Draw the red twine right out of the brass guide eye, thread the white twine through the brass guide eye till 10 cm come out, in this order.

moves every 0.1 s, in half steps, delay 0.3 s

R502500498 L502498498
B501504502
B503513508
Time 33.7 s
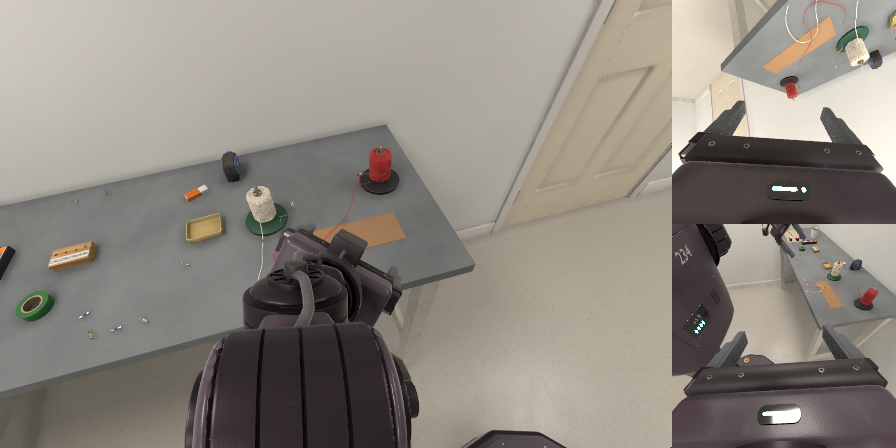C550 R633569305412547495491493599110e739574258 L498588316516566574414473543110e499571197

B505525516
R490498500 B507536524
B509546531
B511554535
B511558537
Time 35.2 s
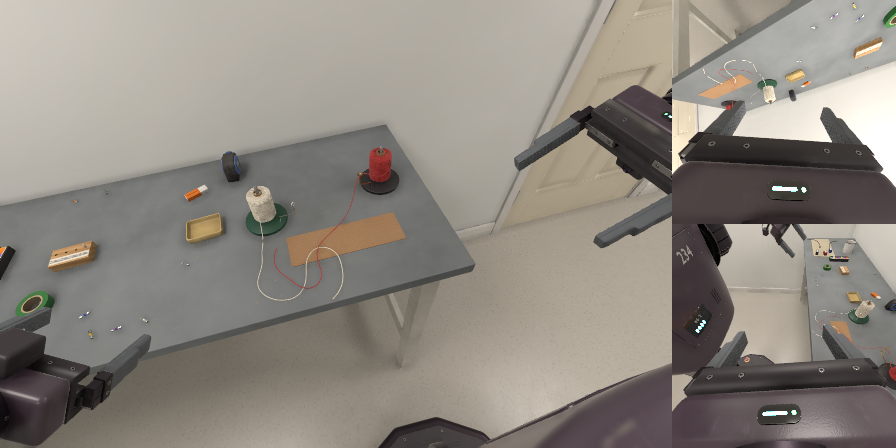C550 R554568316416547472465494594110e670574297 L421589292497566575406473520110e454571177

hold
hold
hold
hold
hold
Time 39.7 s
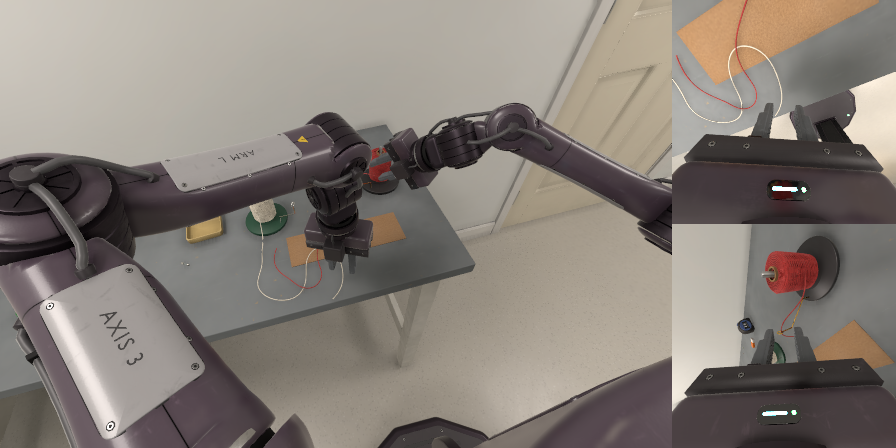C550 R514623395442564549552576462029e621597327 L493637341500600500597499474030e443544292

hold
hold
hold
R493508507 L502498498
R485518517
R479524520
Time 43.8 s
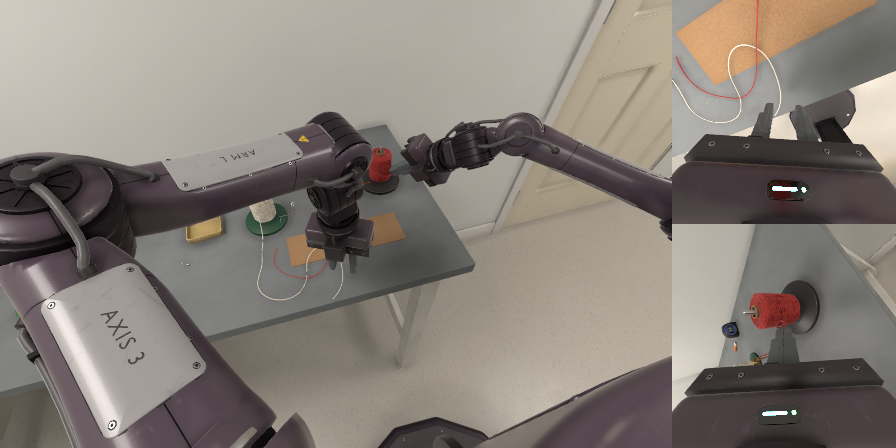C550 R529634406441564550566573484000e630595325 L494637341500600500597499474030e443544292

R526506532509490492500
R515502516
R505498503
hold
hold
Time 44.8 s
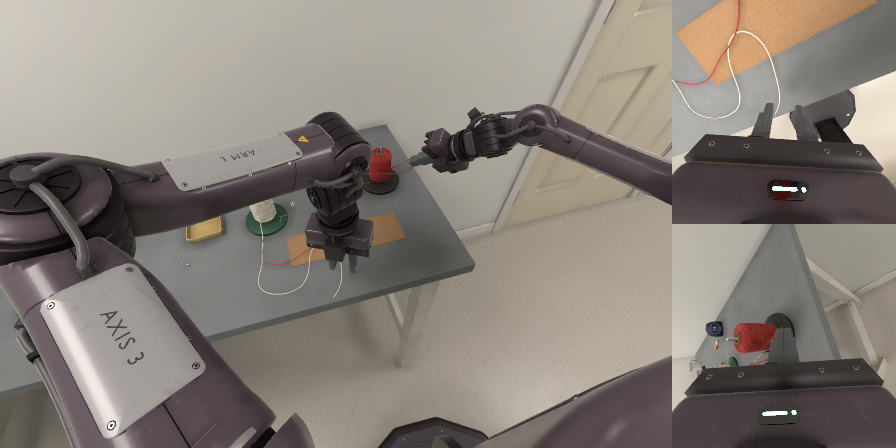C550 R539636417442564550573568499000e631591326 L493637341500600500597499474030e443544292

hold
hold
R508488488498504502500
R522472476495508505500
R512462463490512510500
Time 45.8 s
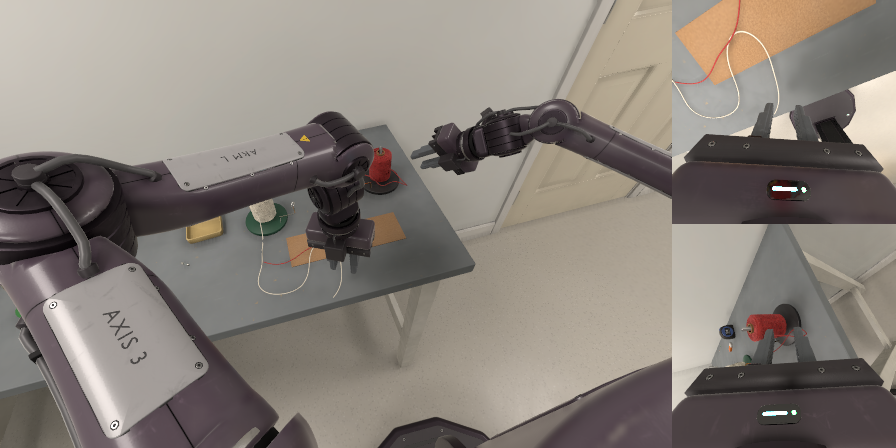C550 R537628407442564550565574481028e635592324 L494637341500600500597500474030e443544292

R429490465488514512500
R451492474491510508500
R473494482495506505500
hold
R500498498
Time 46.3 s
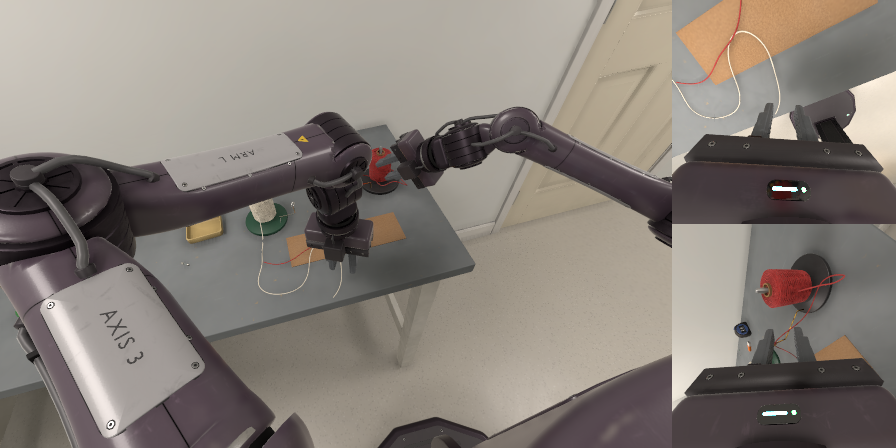C550 R516626397442565550553576463028e622597326 L493637341500600500597499474030e443544292

hold
hold
R494508503
R484522513
R477530518500498500500
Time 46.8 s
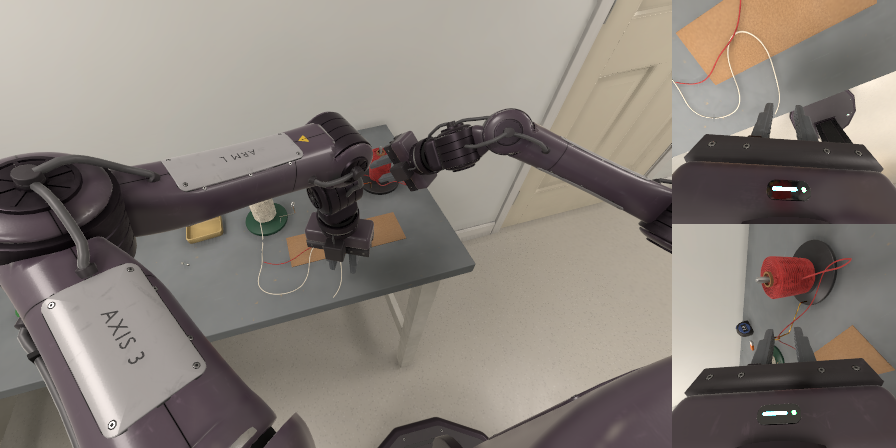C550 R515626397442564550552576461028e621597327 L494637341500600500597499474030e443544292

R477530518
R484520511
R494508503
hold
hold
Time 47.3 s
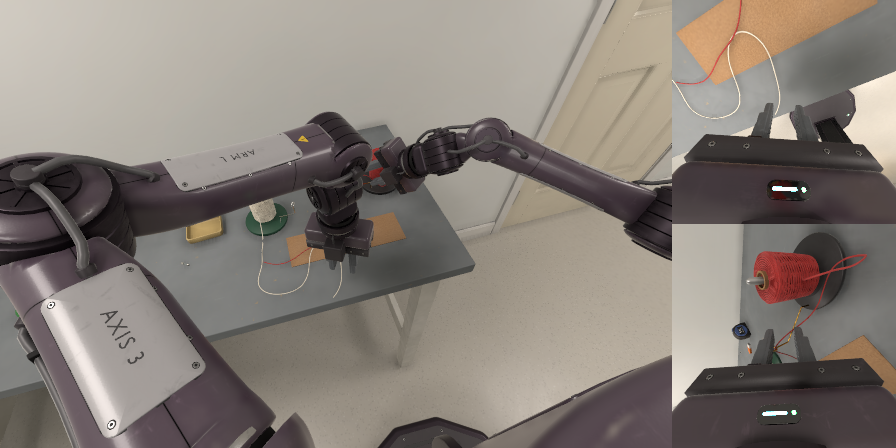C550 R509633401442565549552576462028e615598327 L493637341500600500597499474030e443544292

R502498498500500500497
hold
hold
hold
hold
R501498496500500500497
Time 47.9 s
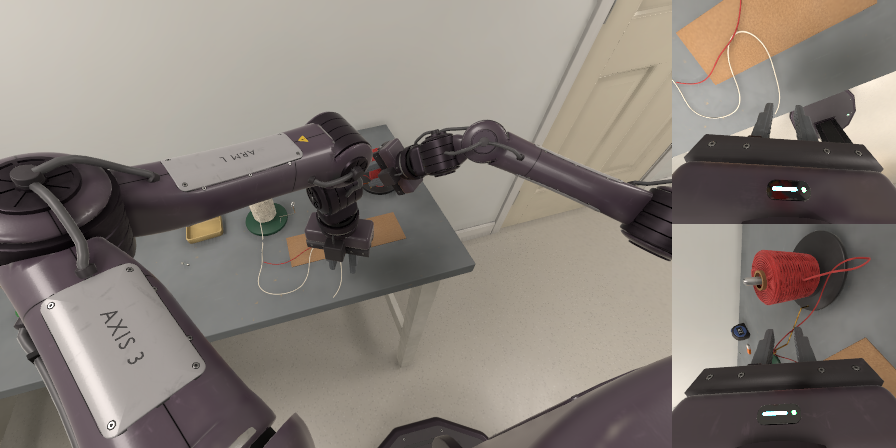C550 R509633401442565550552576462028e615598327 L493637341500600500597499474030e443544292

hold
R502498498500500500497
hold
R502498500500500500497
hold
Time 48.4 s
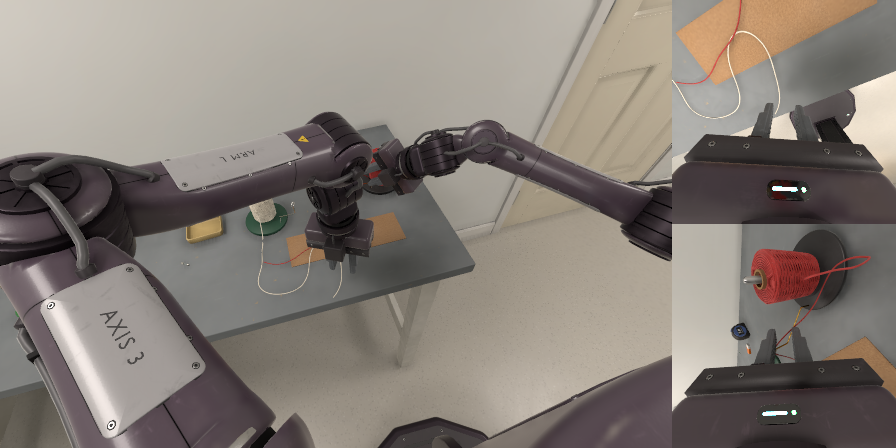C550 R509633401442565549552576462019e615598327 L493637341500600500597499474030e443544292

R502498498500500500497
hold
R500498498502500502497
hold
R502498498500500500497
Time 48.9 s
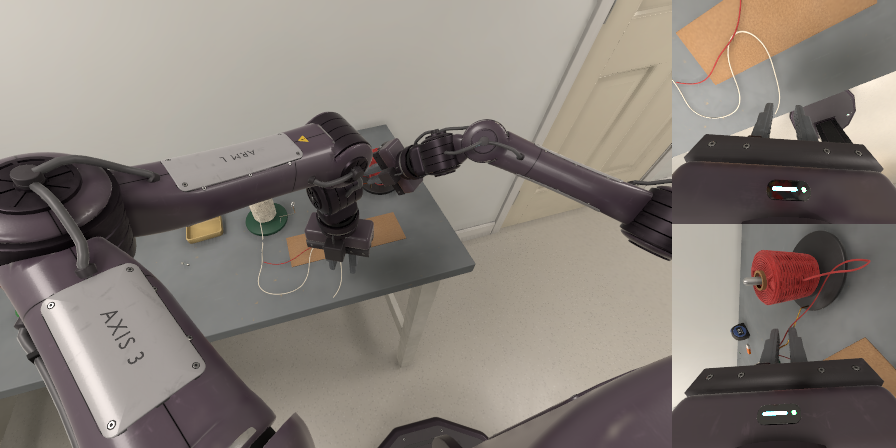C550 R509633401442565549552576462013e615598327 L493637341500600500597499474030e443544292

hold
R502498498500500500497
hold
hold
hold
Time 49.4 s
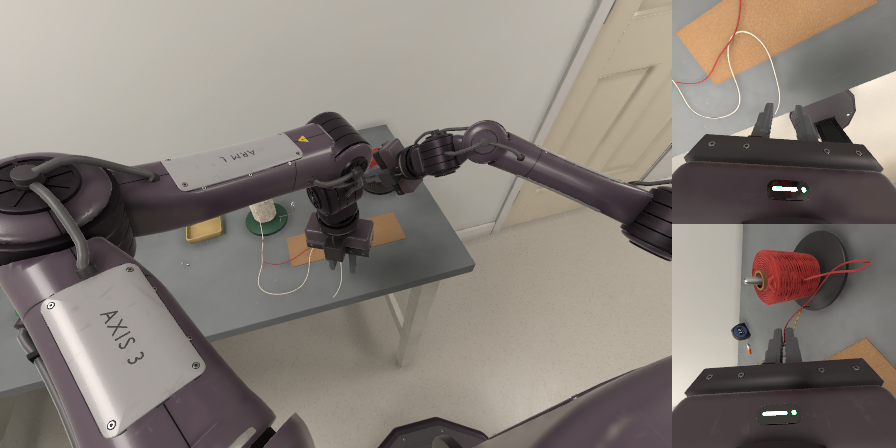C550 R509633401442564550552577462000e615598327 L493637341500600500597499474030e443544292

R516500501502498498500
R537500506507496493500
R561500510510496488500
R575502514512494486500
R584502516513494484500
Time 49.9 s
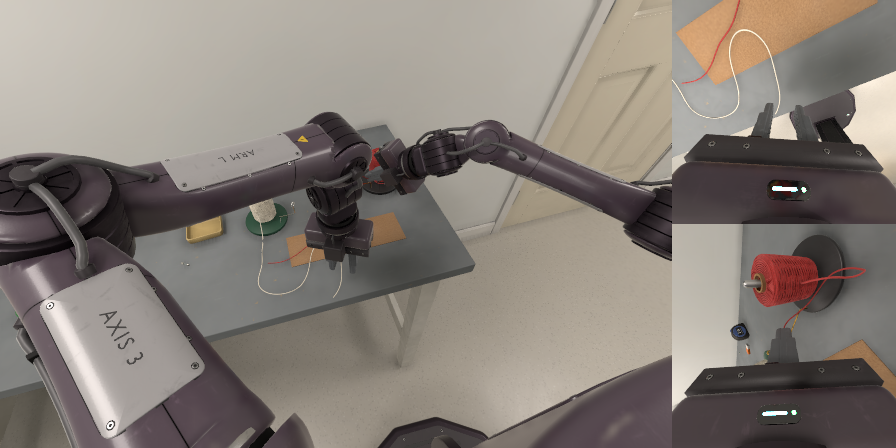C550 R513633402443565550554576465000e618597327 L493637341501600500597499474030e443544292

R585502520513494482500
R585500524513492482500
R588496530515492481500
R591492531517492481500
R591490533517492481500
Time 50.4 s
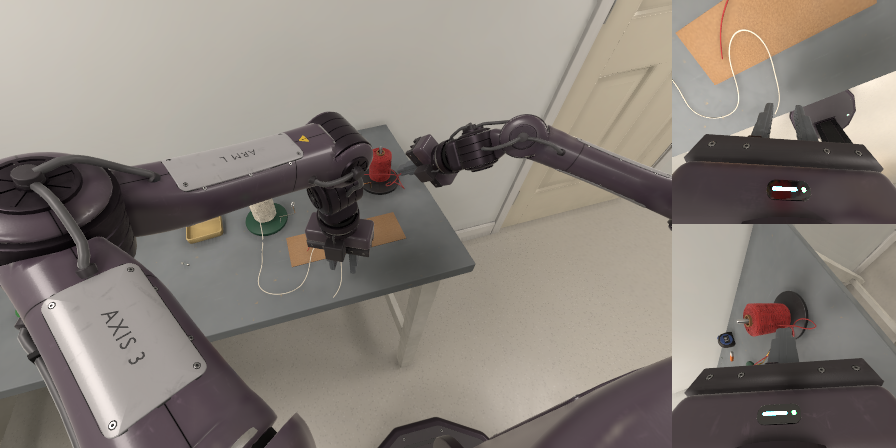C550 R535634408450566555568570477000e632593325 L494637341500600500597499474030e443544292

R591490535515492481500
R592490537515492481500
R587492534515494481500
R580492531515494483500
R565492523512494486500
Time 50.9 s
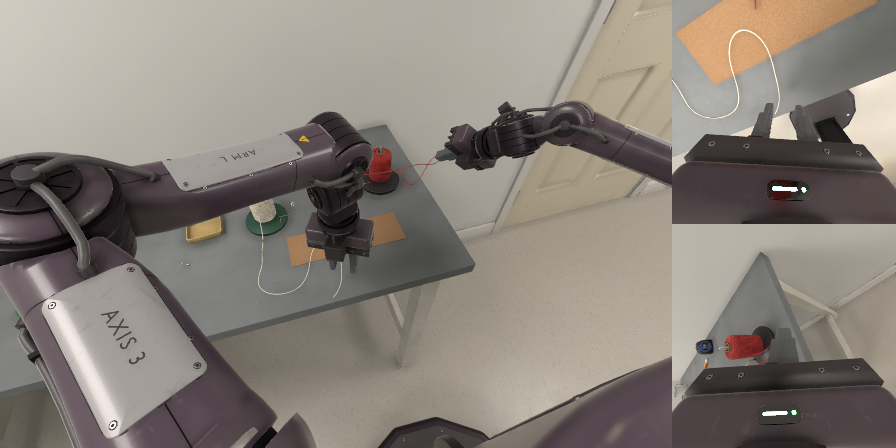C550 R560632418457566562581559493000e644587321 L494637341500600500597499474030e443544292

R547494516509496490500
R526496508505498493500
R509498503
hold
hold
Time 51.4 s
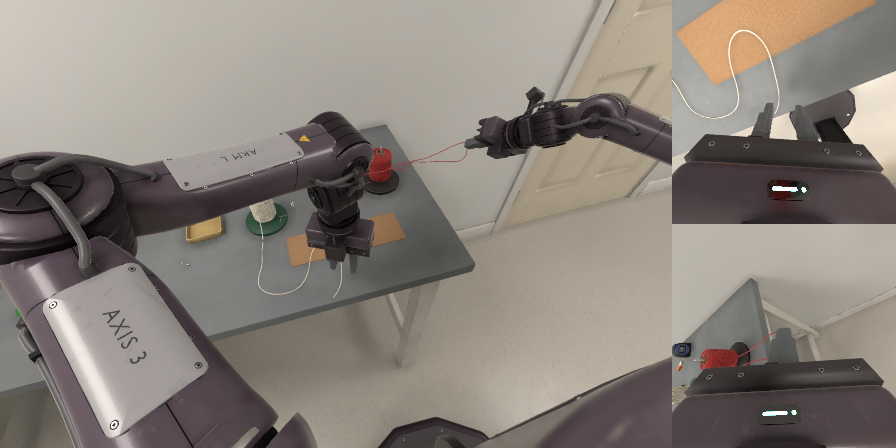C550 R575631424462565566587549502000e649584319 L494637341500600500597500474030e443544292

hold
hold
R499498496
R497498494
hold
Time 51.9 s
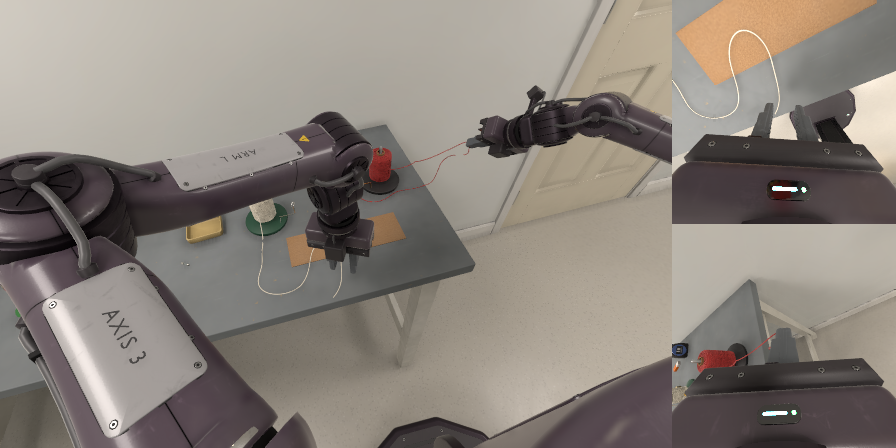C550 R575631424462565566587549502000e649584319 L494637341500600500597500474030e443544292

hold
hold
R481500481505488495500
R461502464509478490500
R452504455510472486500
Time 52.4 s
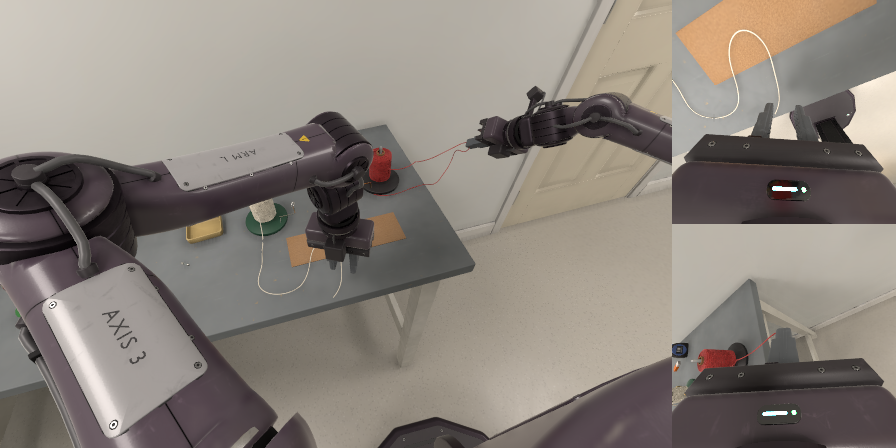C550 R575631424462565566587549502000e649584319 L494637341500600500597500474030e443544292

R447502452509468484500
R445504451509468484500
R447506450509468484500
R447510452511468484500
R447514452512468486500
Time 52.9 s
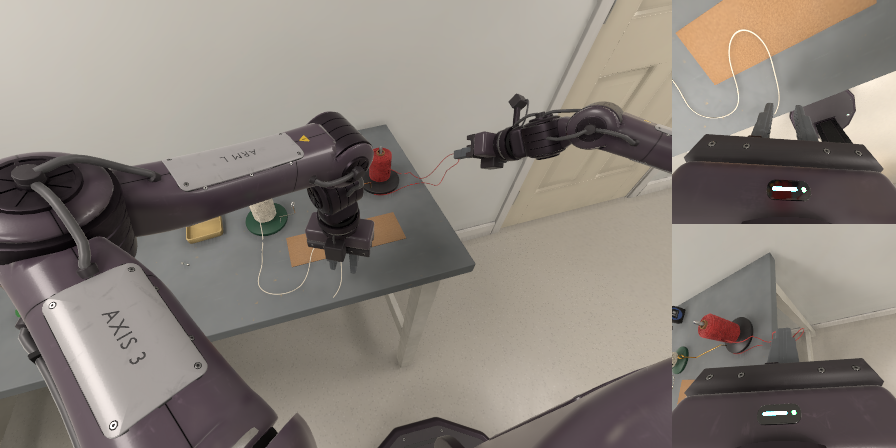C550 R562632413453564561588537529000e650584318 L494637341500600500597500474030e443544292

R449518452510468486500
R451520451509468484500
R450524454509468484500
R452528455509468484500
R452528453509468484500e478500516
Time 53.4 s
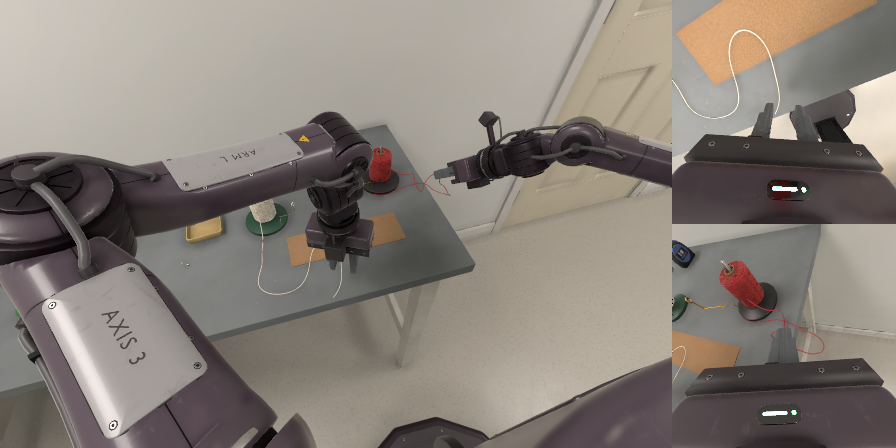C550 R548637400446566552579520558000e648585319 L494637341500600500597500474030e443544292

R454526455510468486500
R461522460510472488500
R470518469509480490500
R483508483503488493500
hold
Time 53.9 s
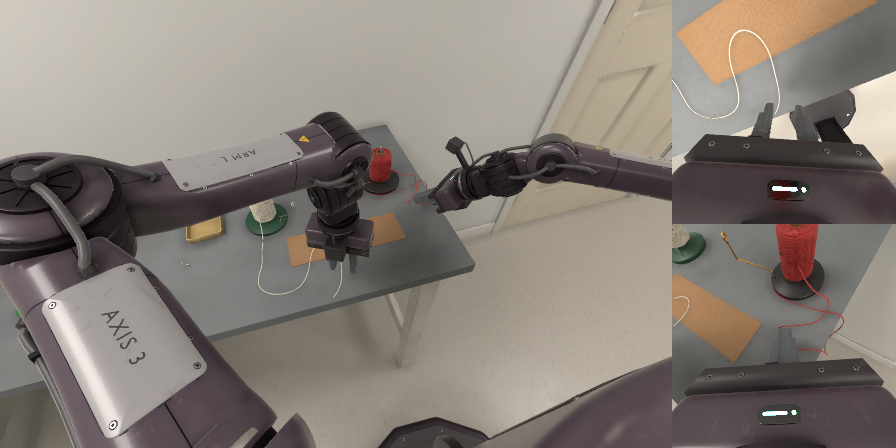C550 R536645388441570542560503580000e643586323 L494637341500600500597499474030e443544292

R502498498500500500500
R502498498
hold
hold
hold
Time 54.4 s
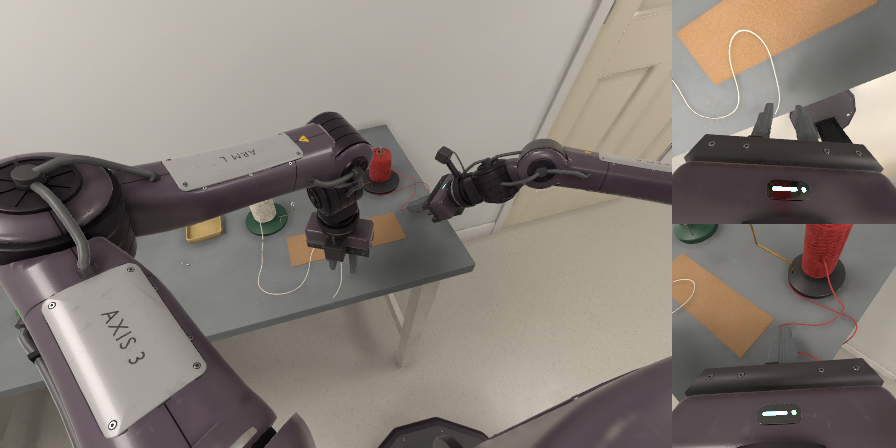C550 R534646386441571540556500583000e641586324 L494637341500600500597499474030e443544292

hold
hold
hold
hold
hold
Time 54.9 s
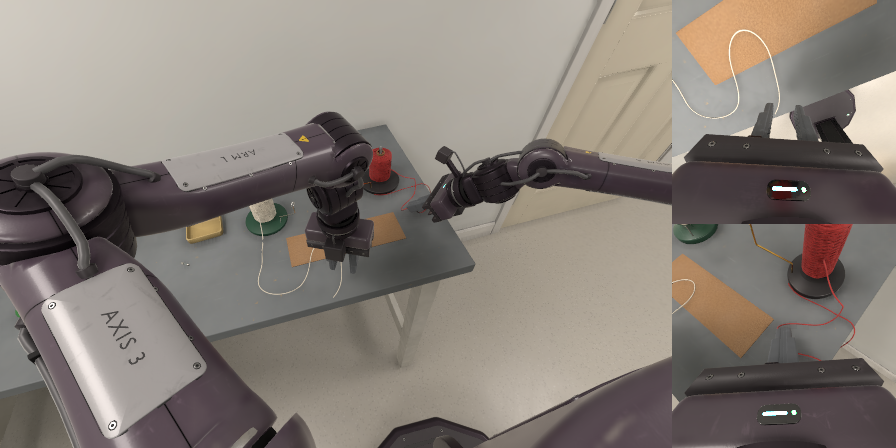C550 R534646386441571540556500583000e641586324 L494637341500600500597499474030e443544292

hold
hold
hold
hold
hold
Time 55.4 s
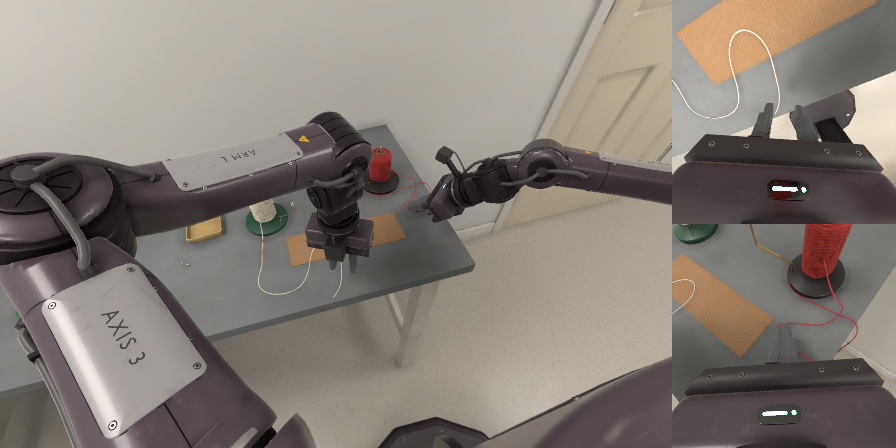C550 R534646386441571540556500583000e641586324 L494637341500600500597499474030e443544292

hold
hold
hold
hold
hold
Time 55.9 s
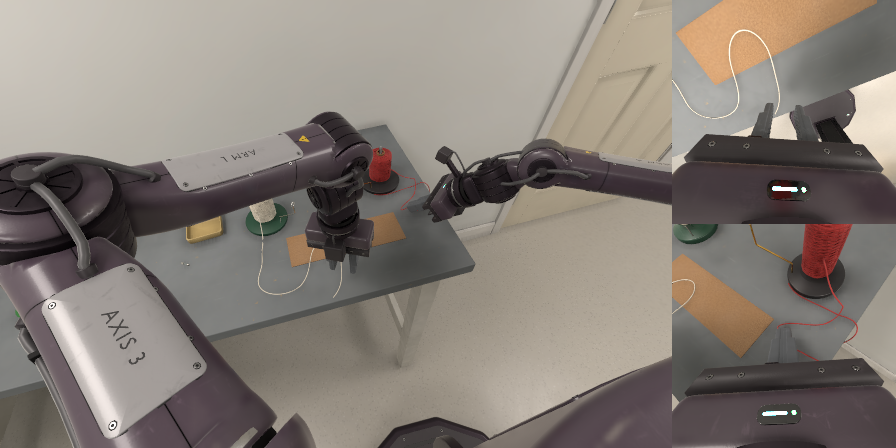C550 R534646386441571540556500583000e641586324 L494637341500600500597499474030e443544292

hold
hold
hold
hold
hold
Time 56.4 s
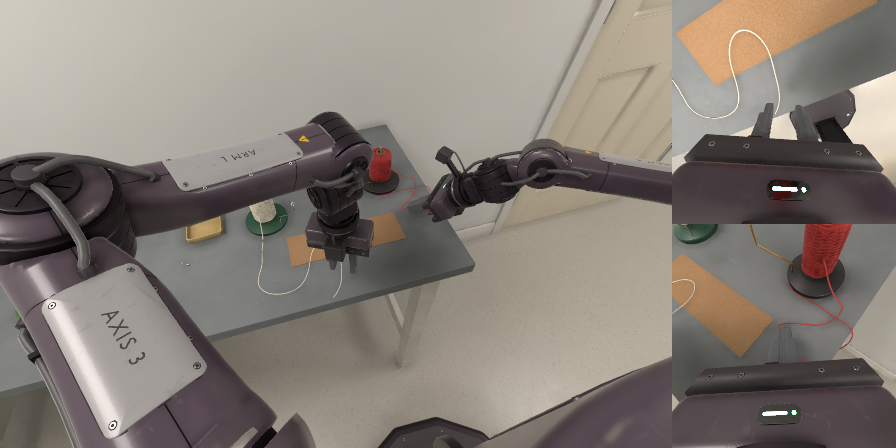C550 R534646386441571540556500583000e641586324 L494637341500600500597499474030e443544292

hold
hold
hold
hold
hold
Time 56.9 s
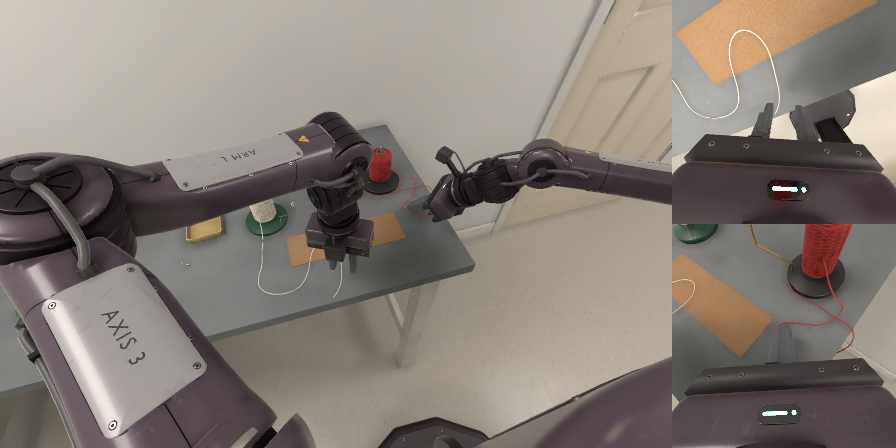C550 R534646386441571540556500583000e641586324 L494637341500600500597499474030e443544292

hold
hold
hold
hold
hold
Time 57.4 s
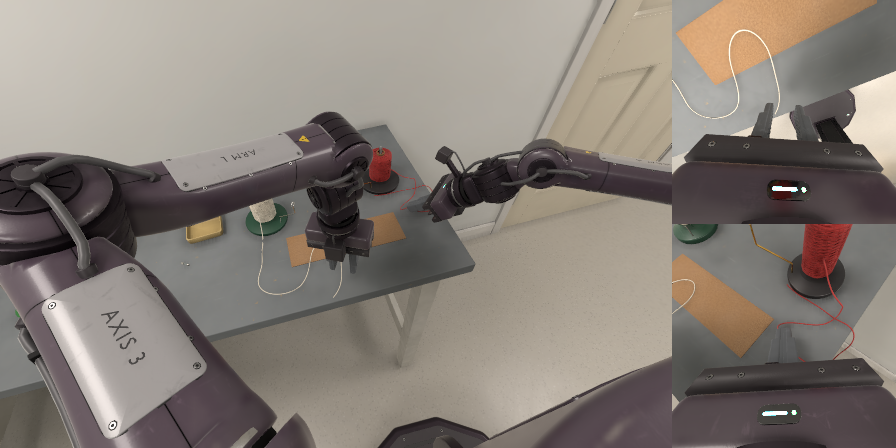C550 R534646386441571540556500583000e641586324 L494637341500600500597499474030e443544292

hold
hold
hold
hold
hold
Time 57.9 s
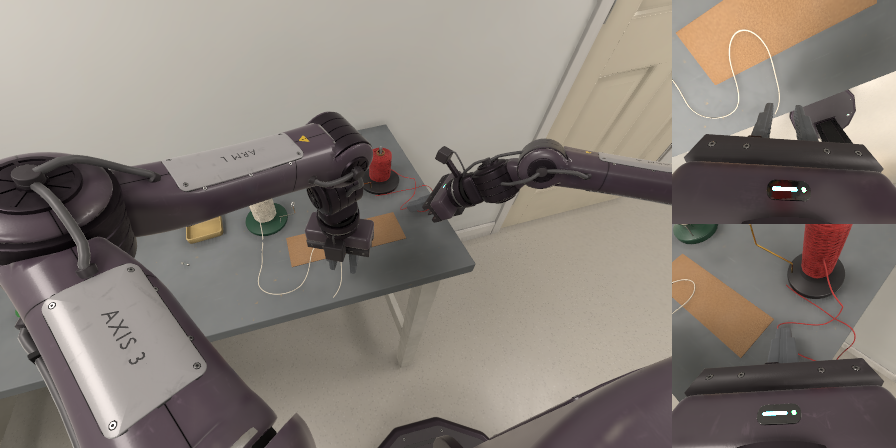C550 R534646386441571540556500583000e641586324 L494637341500600500597499474030e443544292

hold
hold
hold
hold
hold
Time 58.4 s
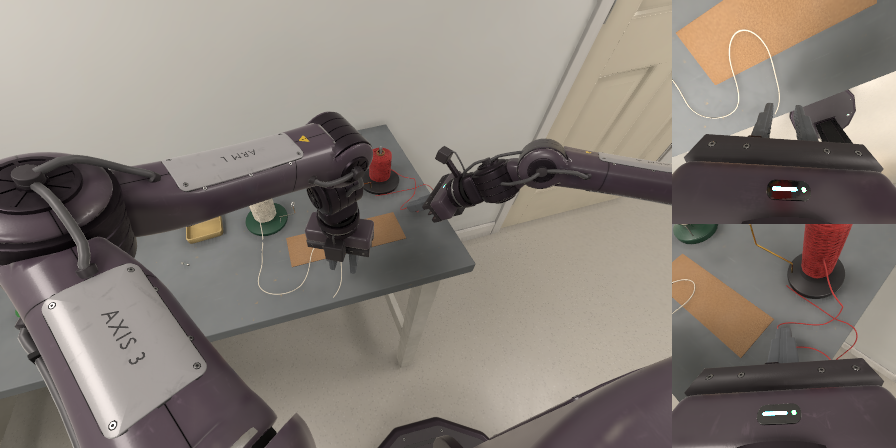C550 R534646386441571540556500583000e641586324 L494637341500600500597499474030e443544292

hold
hold
hold
hold
hold
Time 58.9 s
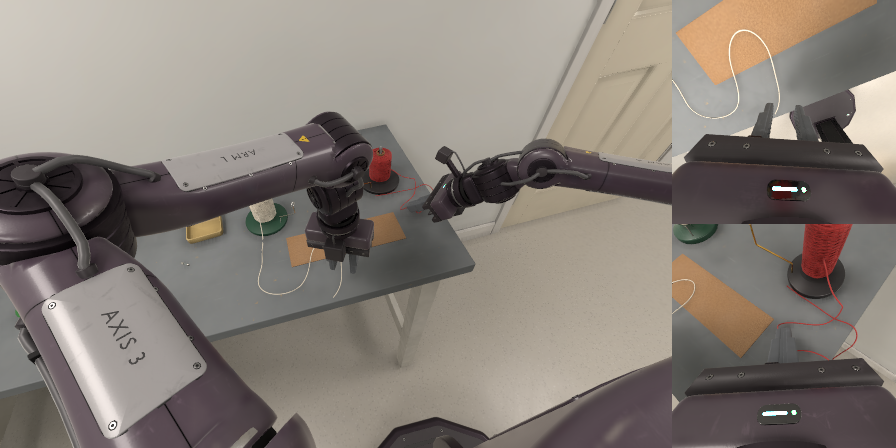C550 R534646386441571540556500583000e641586324 L494637341500600500597499474030e443544292

hold
hold
hold
hold
hold
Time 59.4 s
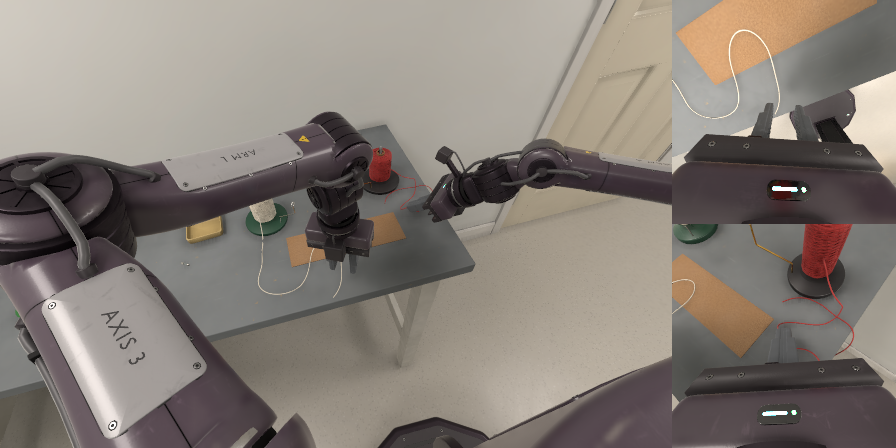C550 R534646386441571540556500583000e641586324 L494637341500600500597499474030e443544292

hold
hold
hold
hold
hold
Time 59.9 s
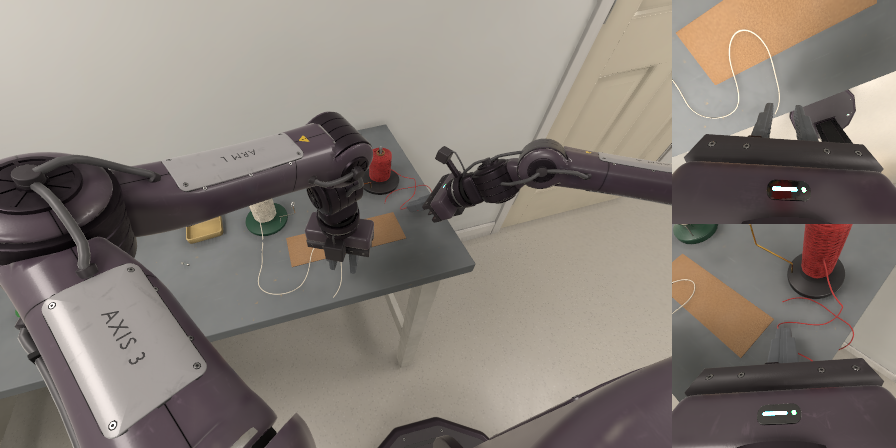C550 R534646386441571540556500583000e641586324 L494637341500600500597499474030e443544292

hold
hold
hold
hold
hold
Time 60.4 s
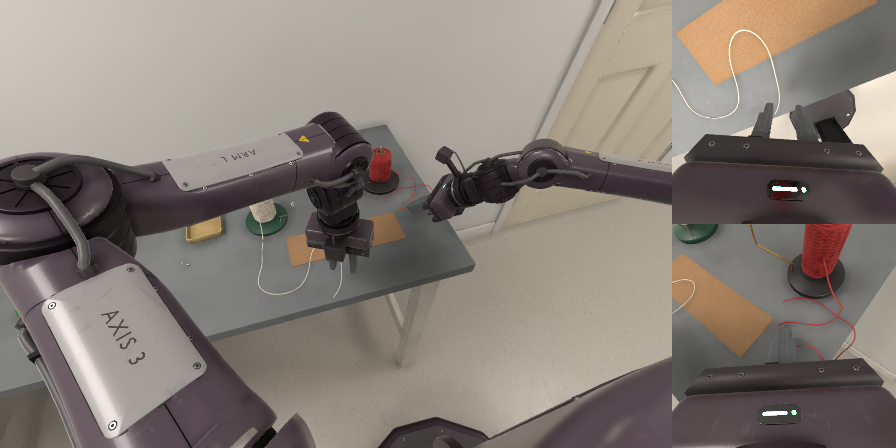C550 R534646386441571540556500583000e641586324 L494637341500600500597499474030e443544292

hold
hold
hold
hold
hold
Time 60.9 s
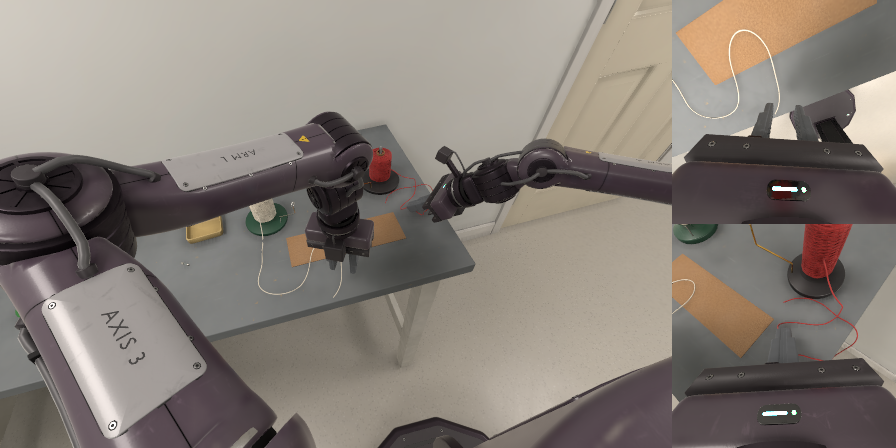C550 R534646386441571540556500583000e641586324 L494637341500600500597499474030e443544292

hold
hold
hold
hold
hold
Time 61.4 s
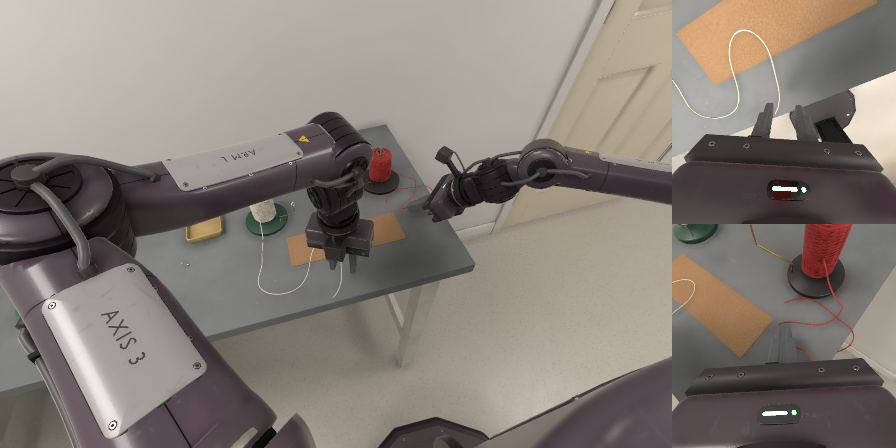C550 R534646386441571540556500583000e641586324 L494637341500600500597499474030e443544292

hold
hold
hold
hold
hold
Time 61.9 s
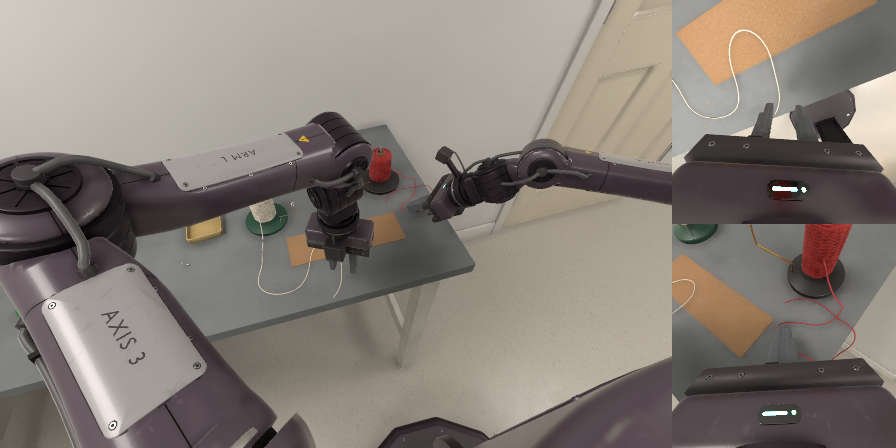C550 R534646386441571540556500583000e641586324 L494637341500600500597499474030e443544292

hold
hold
hold
hold
hold
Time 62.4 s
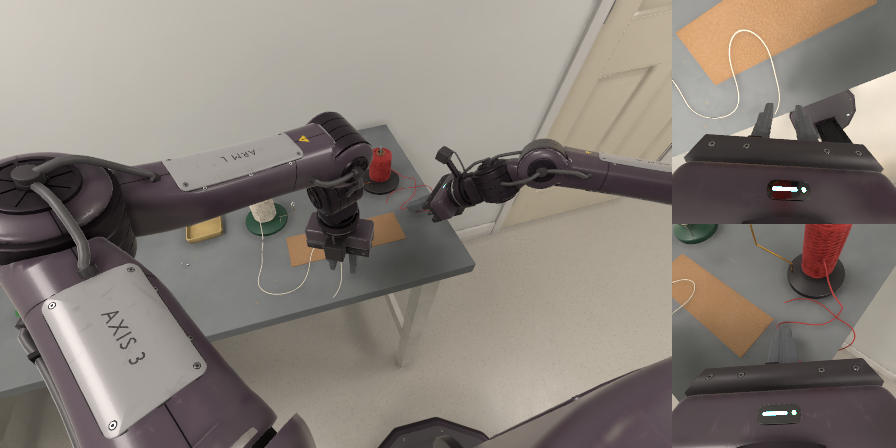C550 R534646386441571540556500583000e641586324 L494637341500600500597499474030e443544292

hold
hold
hold
hold
hold
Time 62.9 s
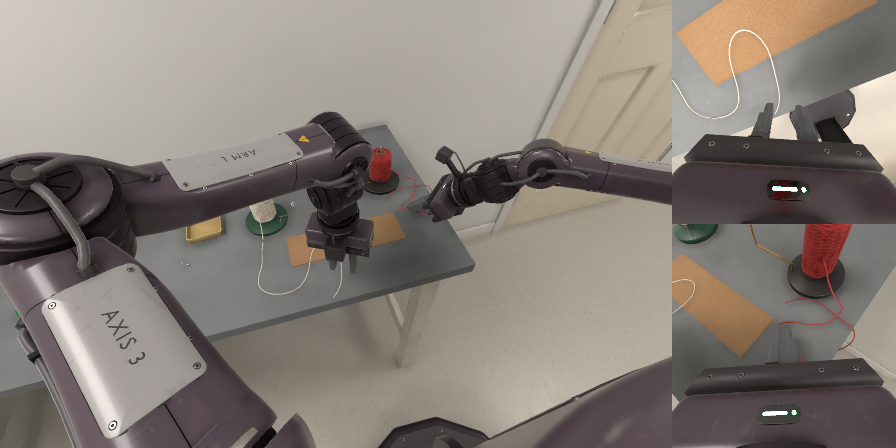C550 R534646386441571540556500583000e641586324 L494637341500600500597499474030e443544292

hold
hold
hold
hold
hold
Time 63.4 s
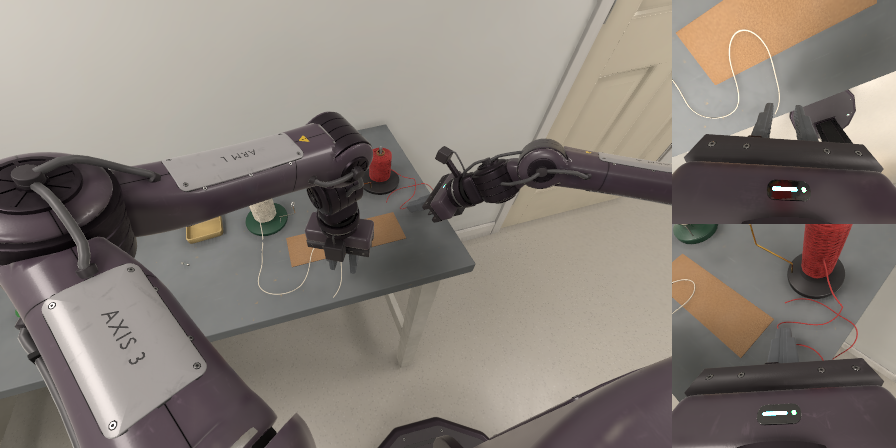C550 R534646386441571540556500583000e641586324 L494637341500600500597499474030e443544292

hold
hold
hold
hold
hold
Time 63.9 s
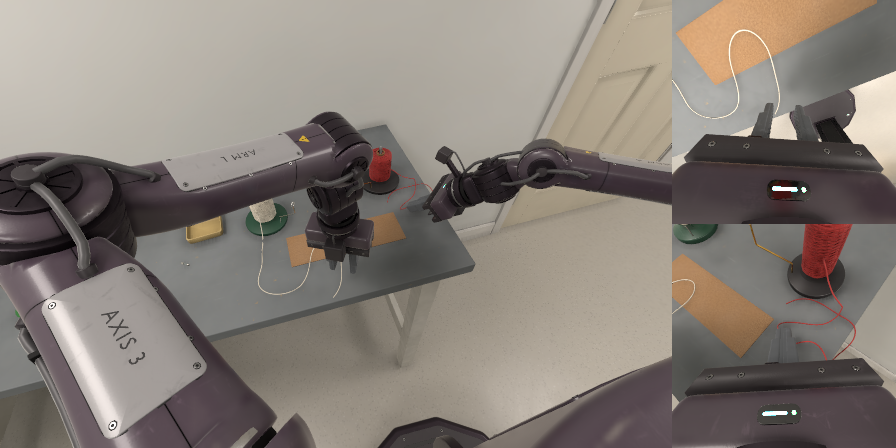C550 R534646386441571540556500583000e641586324 L494637341500600500597499474030e443544292

hold
R481494483500492500500
R462490468500482500500
R448488454500474500500
R440492447500470500500
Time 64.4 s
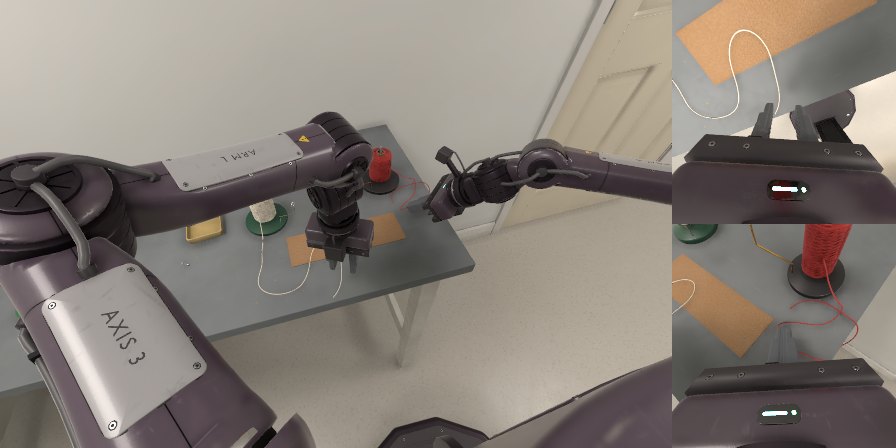C550 R532645385440571538554500584000e641586324 L494637341500600500597500474030e443544292

R438500446500468500500
R443506451502470500500
R455508461502476500500
R466508469500484500500
R483504483500492500500
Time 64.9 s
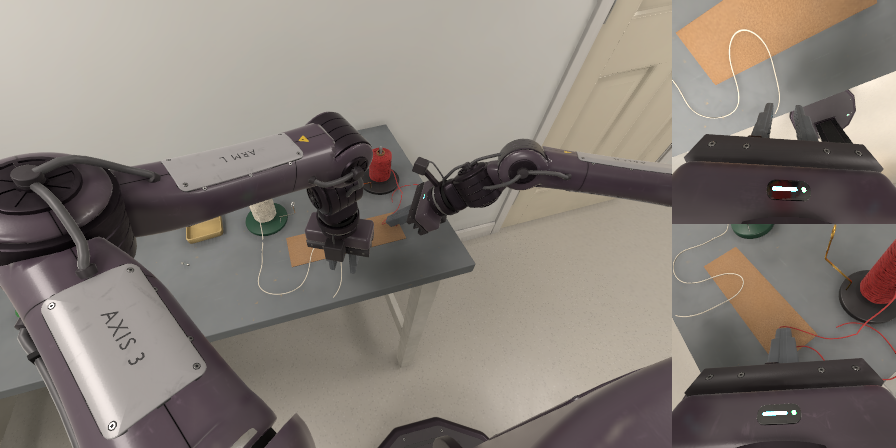C550 R517645372432571521530500595000e633586328 L494637341500600500597499474030e443544292

R497500492500496500500
R502498498
hold
hold
hold
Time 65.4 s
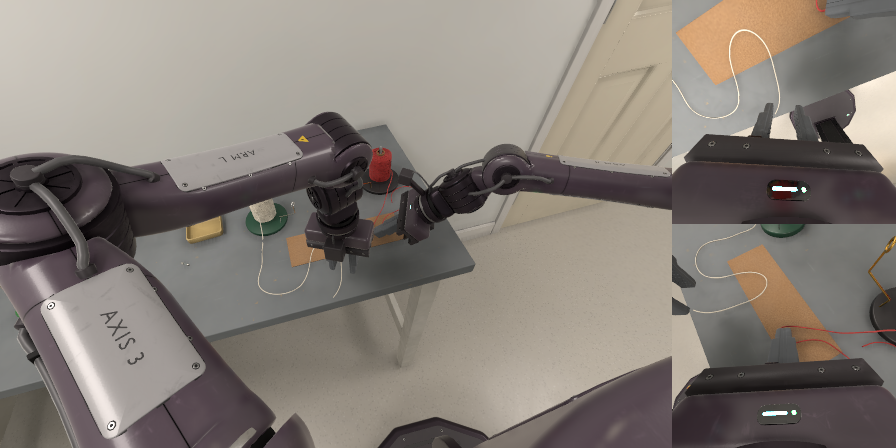C550 R512646368431571516522500598000e630587329 L494637341500600500597499474030e443544292

hold
hold
hold
hold
hold
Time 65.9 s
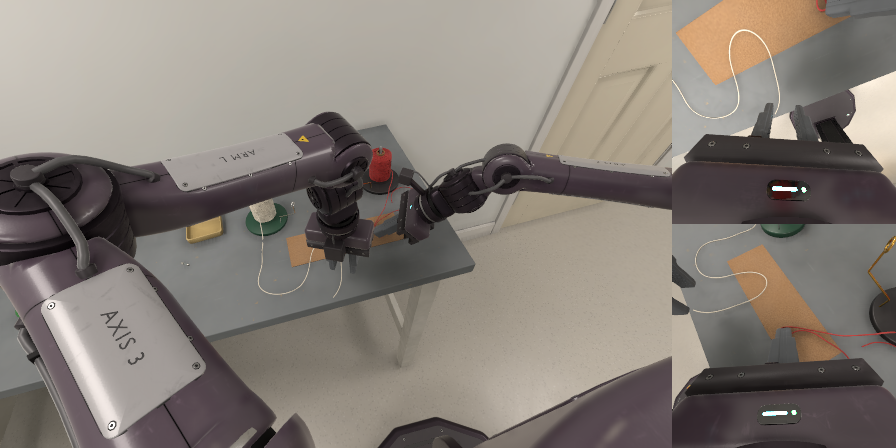C550 R512646368431571516522500598000e630587329 L494637341500600500597499474030e443544292

hold
hold
hold
hold
hold
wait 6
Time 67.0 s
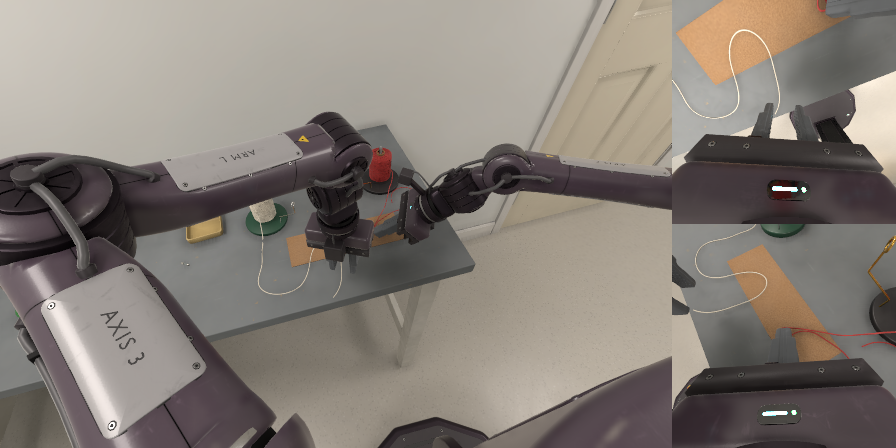C550 R512646368431571516522500598000e630587329 L494637341500600500597499474030e443544292

hold
hold
hold
hold
hold
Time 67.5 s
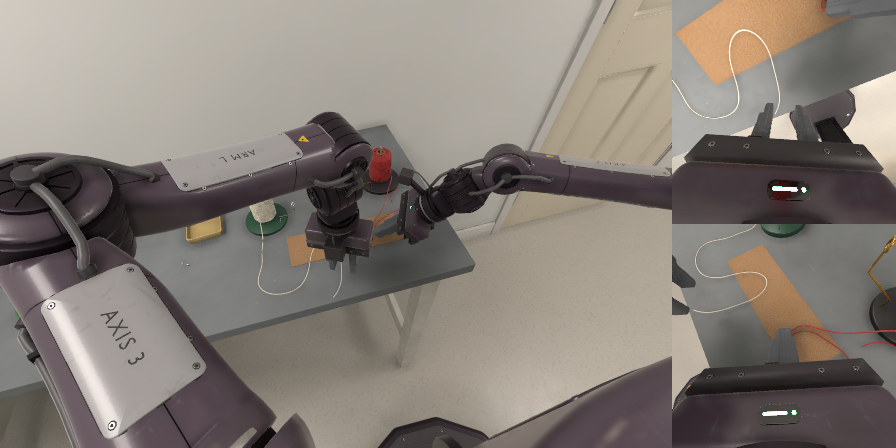C550 R512646368431571516522500598000e630587329 L494637341500600500597499474030e443544292

hold
hold
hold
hold
hold
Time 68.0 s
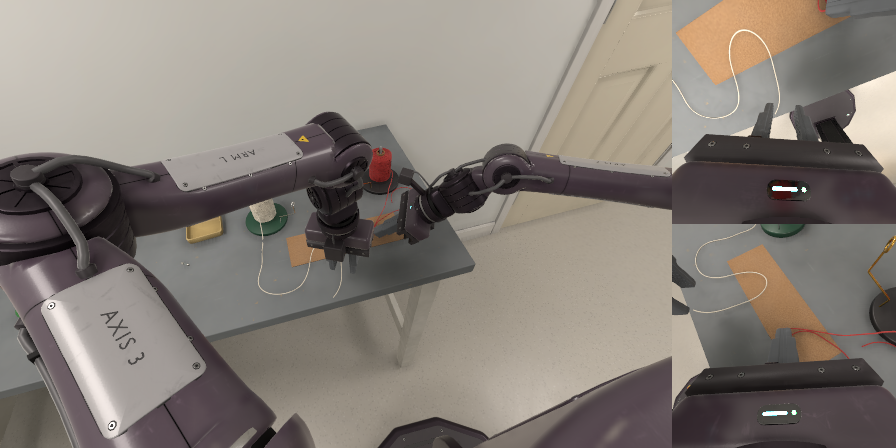C550 R512646368431571516522500598000e630587329 L494637341500600500597499474030e443544292

hold
hold
hold
hold
hold
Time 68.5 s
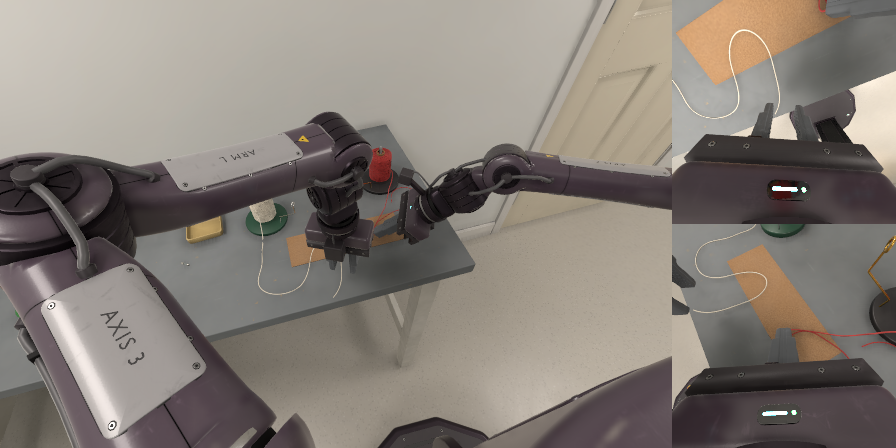C550 R512646368431571516522500598000e630587329 L494637341500600500597499474030e443544292

hold
hold
hold
hold
hold
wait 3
